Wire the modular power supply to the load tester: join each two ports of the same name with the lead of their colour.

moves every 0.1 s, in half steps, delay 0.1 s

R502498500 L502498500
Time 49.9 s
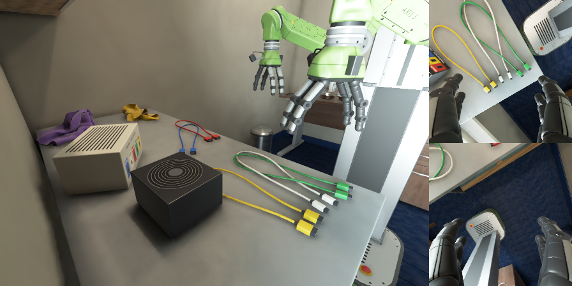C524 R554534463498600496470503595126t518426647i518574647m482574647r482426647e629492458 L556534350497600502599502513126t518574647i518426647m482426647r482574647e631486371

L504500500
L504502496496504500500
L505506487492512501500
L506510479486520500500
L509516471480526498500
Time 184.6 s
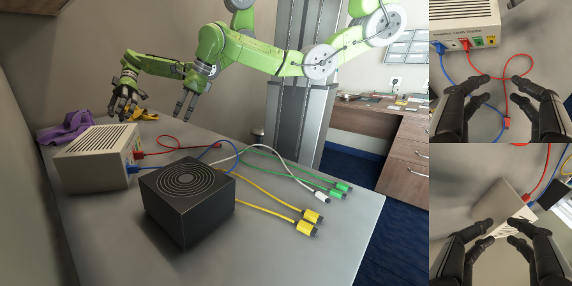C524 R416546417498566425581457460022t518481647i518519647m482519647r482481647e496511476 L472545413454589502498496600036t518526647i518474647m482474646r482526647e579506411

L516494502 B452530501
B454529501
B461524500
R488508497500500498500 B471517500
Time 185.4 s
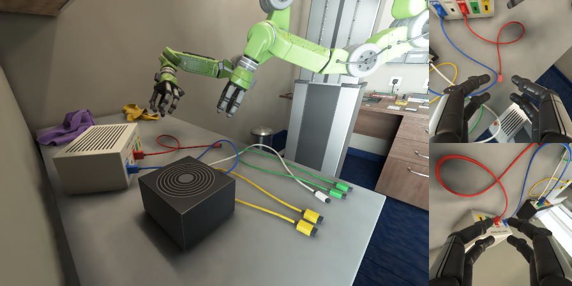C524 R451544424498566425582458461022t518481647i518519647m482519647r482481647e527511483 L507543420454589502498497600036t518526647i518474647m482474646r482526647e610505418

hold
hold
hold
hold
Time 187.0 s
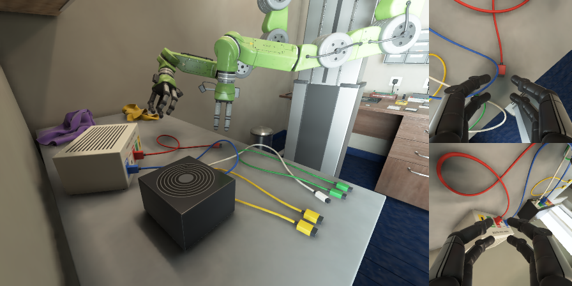C524 R449545424498566425581457460022t518481647i518519647m482519647r482481647e527511483 L504559420493600500506501600034t518525647i518475647m482474646r482526647e586497418

L500524500500506478500
L502518498498504484500
L502512500499502490500
hold
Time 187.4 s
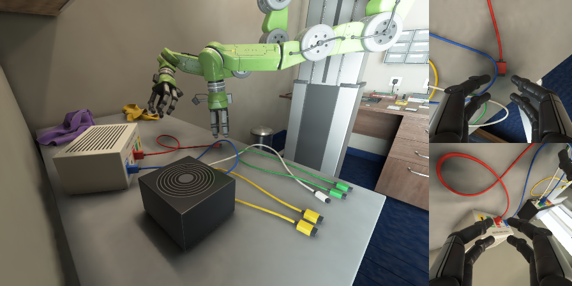C524 R450545424498566425581457460022t518481647i518519647m482519647r482481647e527511483 L504565419511599499511500599034t518525647i518475647m482474646r482526647e574493419

L502500500500500500500
hold
hold
hold
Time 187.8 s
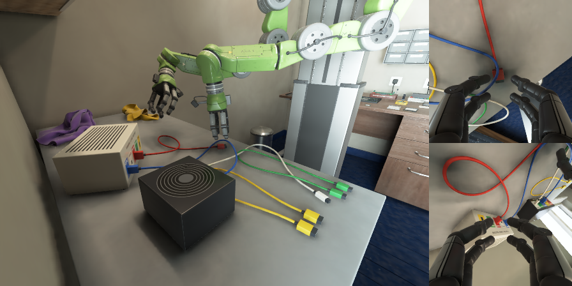C524 R450545424498566425581457461022t518481647i518519647m482519647r482481647e527511483 L504566419514599498511500599034t518525647i518475647m482474646r482526647e573492419

hold
L510500501500498500500r500499500
L520502502500496500500
L530506503500492500500
L539506504500488500500
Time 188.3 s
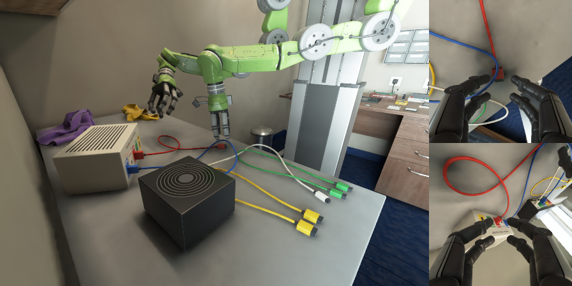C524 R449545424498566425581457461022t518481647i518519647m482519647r482481647e527511483 L506566420514599499509500600034t518525647i518475647m482474646r482525647e574493419

L547510503500486500500
L549512503500486500500
L540520502500486498500
L530530499500486498500
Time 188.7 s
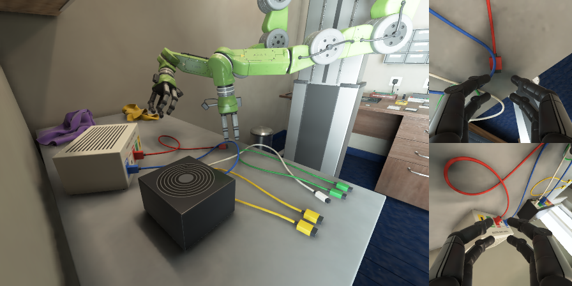C524 R450545424498566425581457461022t518481647i518519647m482519647r482481647e527511483 L515568420513599500500500600035t518525647i518475647m482474646r482525647e583496419

L508534495500488500500
L487532493500492500500
L473520493
L471512495
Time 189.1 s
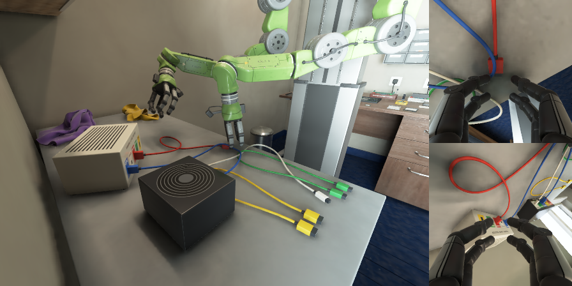C524 R450545424498566425581457461022t518481647i518519647m482519647r482481647e527511483 L516574420514599501491501600034t518525647i518476646m482474646r482525647e584498418

L475508497
L482506498502500500500i500497502
L488506497
L494506499i500496502
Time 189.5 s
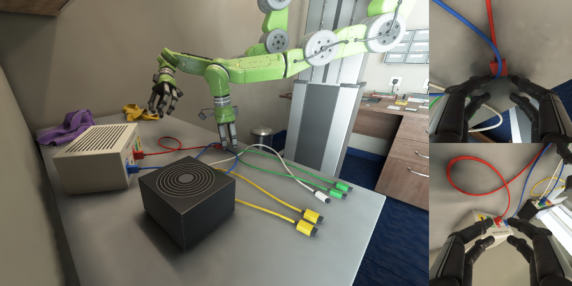C524 R450545424498566425581457461022t518481647i518519647m482519647r482481647e527511483 L510576419514599501491500600032t518525647i518478645m482474646r482525647e577496418

L498506500i500495502
hold
hold
hold
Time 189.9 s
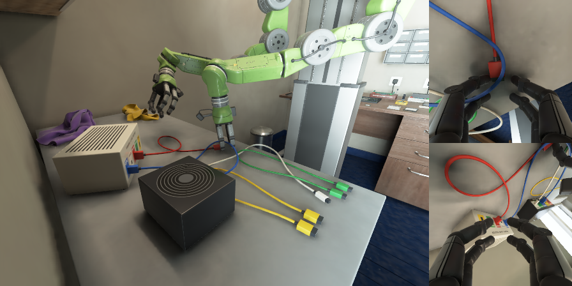C524 R450545424498566425581457461022t518481647i518519647m482519647r482481647e527511483 L509576418514599501491500600033t518525646i518476646m482474646r482525647e575496418

hold
Lt501501500
Li500497502
L504496500
L504482500i500496502
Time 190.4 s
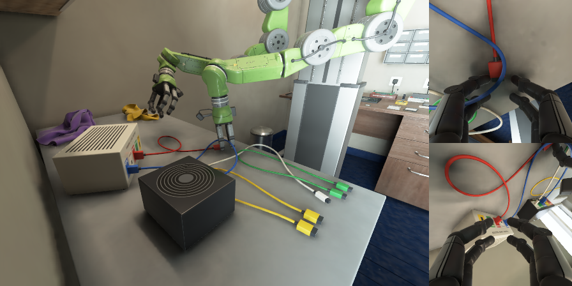C524 R450545424498566425581457461022t518481647i518519647m482519647r482481647e527511483 L509576418514599501491500600034t519525646i518476646m482474646r482525647e575496418

L502458500i500497501e506492499
L496434498500500504500t499500500i500501499
L481438496498498514500i500502499
L455462493494496533500i500502499
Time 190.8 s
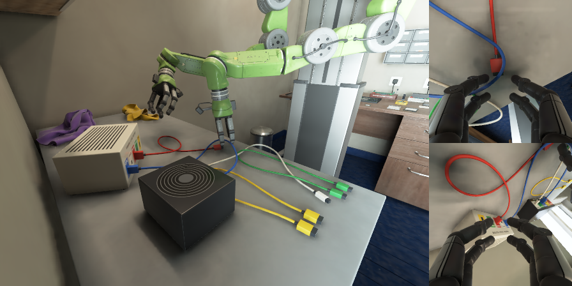C524 R449545424498566425581457461022t518481647i518519647m482519647r482481647e527511483 L508568418513599501491500600037t519525646i518473648m482475646r482525647e577494418

L436484489491494545500
L430494488490492551500
L428496488490492553500
L428496488492494555500
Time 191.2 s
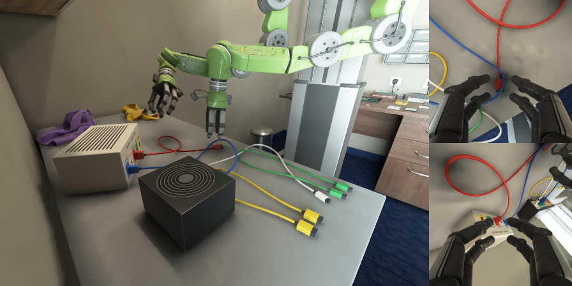C524 R450545424498566425581457461022t518481647i518519647m482519647r482481647e527511483 L495563416484599495486502599035t518525646i518474647m482475646r482525647e582499418

L428496488492494555500
L430496488492494555500
L443508490495496547500
L465532494496498535500
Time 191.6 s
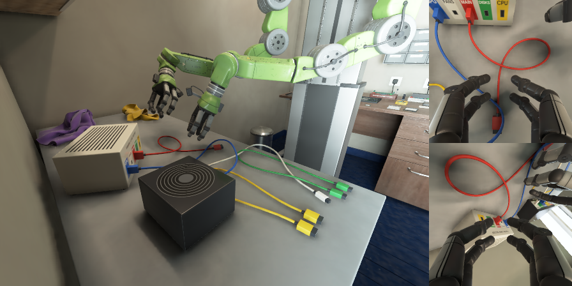C524 R450545424498566425581457461022t518481647i518519647m482519647r482481647e527511483 L478562413449585488480502598035t518525646i518474647m482475646r482525647e588506419

L485546496496498521500
L502548500499500510500
L506538501
L508528501
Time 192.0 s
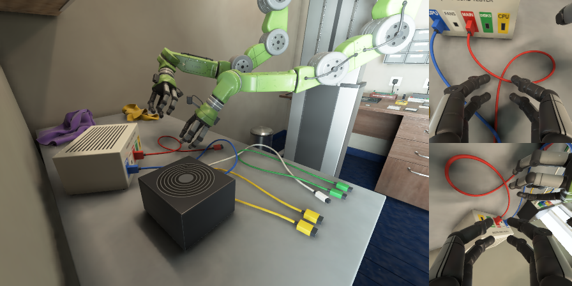C524 R449545424498566425581457461022t518481647i518519647m482519647r482481647e527511483 L473570412437576486479500598035t518525646i518474647m482475646r482525647e589511419

L504514504
L503506510
L500502520
L497502530m500501500
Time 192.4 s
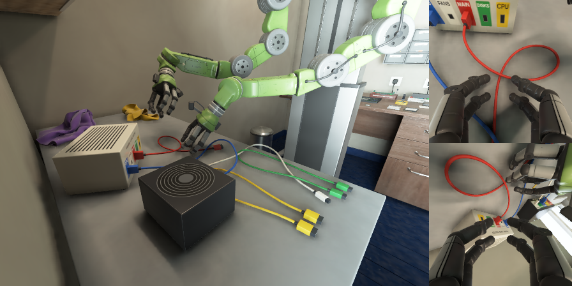C524 R450545424498566425581457461022t518481647i518519647m482519647r482481647e527511483 L473574413436575486479500598035t518525646i518474647m482474646r482524646e590512419

L496502537
L494502541r500502500
L494502541
L496502537r500502501
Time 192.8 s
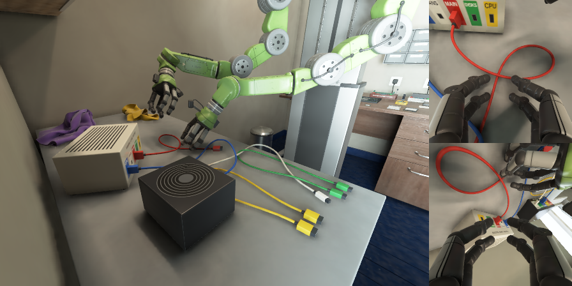C524 R450545424498566425581457461022t518481647i518519647m482519647r482481647e527511483 L472574420436575486479500598035t518525646i518474647m482474646r482524646e588511421

L497502530m500502501
L499502526
L498504520
L500504514
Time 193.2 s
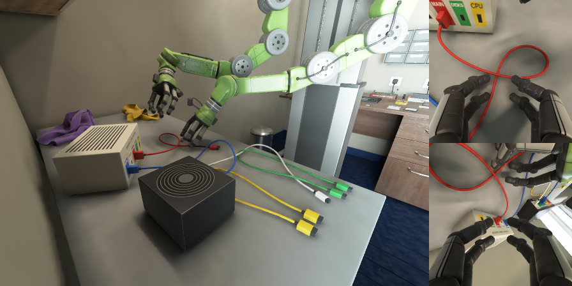C524 R450545424498566425581457461022t518481647i518519647m482519647r482481647e527511483 L471574427436575486479500598035t518525646i518474647m482474647r482525647e586510424

L505498506m500504499
L510488497
L515466492502500496500r500500499
L522440496501500494500m500499500
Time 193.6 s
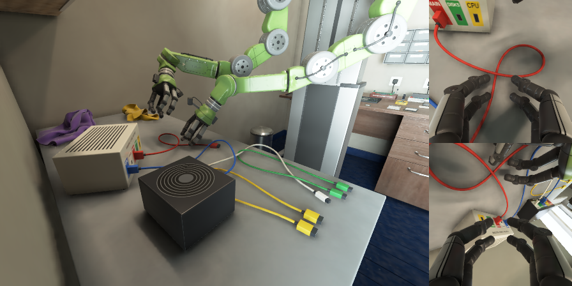C524 R449545424498566425581457461022t518481647i518519647m482519647r482481647e527511483 L471573428436576486479500598035t518525646i518474647m482476647r482526647e586510424

L532440500504500483500
L547462505506498467500
L553484506509500455500
L555496508511500451500
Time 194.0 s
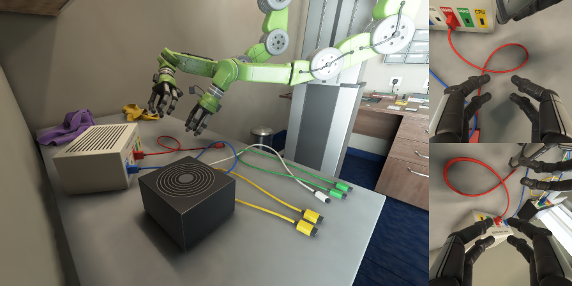C524 R450545424498566425581457461022t518481647i518519647m482519647r482481647e527511483 L478563428446583488479500598035t518525646i518474647m482476647r482525646e588507424

L557502508510500449500
L557504508510500449500
L555504506511500451500
L549502505509500457500
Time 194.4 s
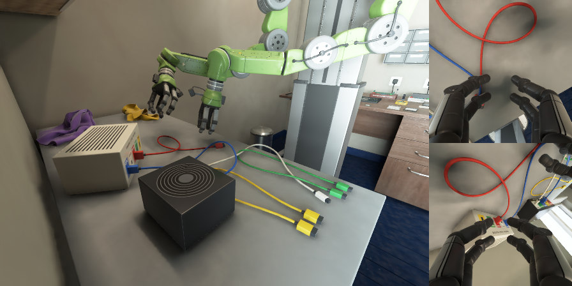C524 R449545424498566425581457461022t518481647i518519647m482519647r482481647e527511483 L490564430479598495479500598035t518525646i518474647m482475647r482525646e580498423

L543500505508500463500
L535500504507500469500
L526500503505500475500
Re498498500 L520500502502500484500e478492498
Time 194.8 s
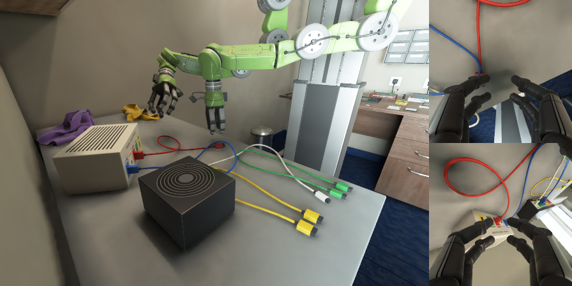C524 R450545424498566425581457461022t518481647i518519647m482519647r482481647e527511483 L499565431505600501479500598035t518525646i518474647m482475647r482525646e572491423

L514500500501500490500e488500499
Le492500499
L504496500
hold
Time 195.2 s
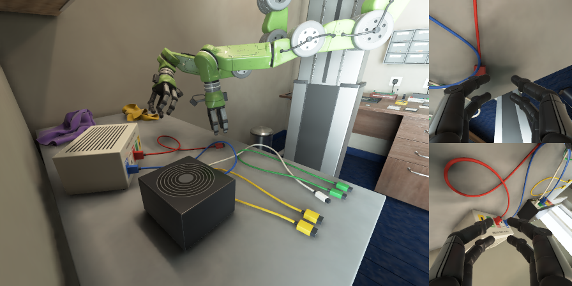C524 R450545424498566425581457461022t518481647i518519647m482519647r482481647e527511483 L502565432514599503479500598035t518525646i518474647m482475647r482525646e570490423

hold
hold
R502510502501498508500
R501524506504494516500
R501538508505490524500
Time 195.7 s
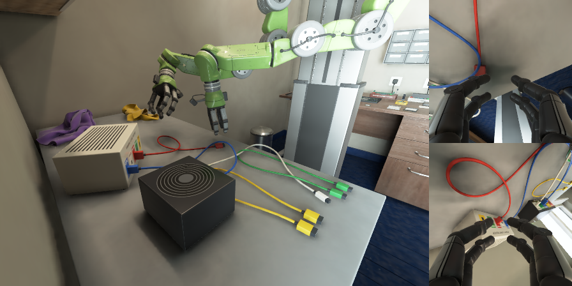C524 R449547425497566425583461461022t518481647i518519647m482519647r482481647e527512483 L502565431514599503479500598035t518525646i518474647m482475647r482525646e570490423

R501550510507486529500
R499562512510484535500
R499566512512484537500
R499566510510486533500
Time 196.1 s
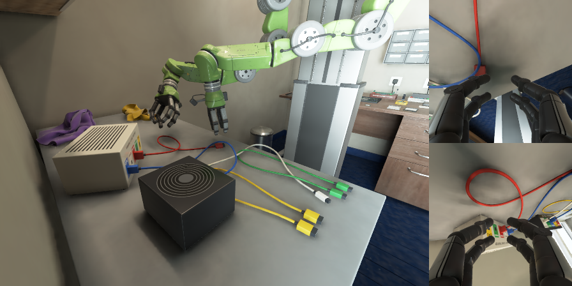C524 R448559427490569428594482469022t518481647i518519647m482519647r482481647e531516484 L502565432514599503479500598035t518525646i518474647m482475647r482525646e570490423

R501562508509490525500
R503550506506494515500
R502538502503498508500
R502526500
